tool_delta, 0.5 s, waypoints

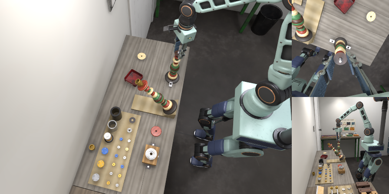R 178 824 639, 0 100 0, -40 0 92, 37. Base. Camera 1077, 1 91 42, 100 -1 0

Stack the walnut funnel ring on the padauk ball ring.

R500500509500500500515 B500500500
